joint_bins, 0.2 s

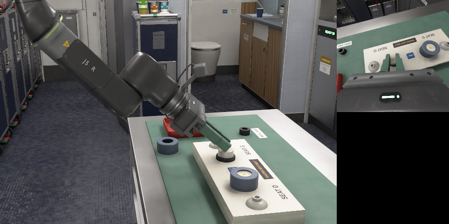R joints -30 27 111 -99 20 -62, 572 217 72, 76 4 -65, 5 -100 0, 14. Torso joints 367. Camera 547 -599 416, -11 94 -32, 99 11 -1

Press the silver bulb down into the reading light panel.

128 128 128 127 128 129 33 128
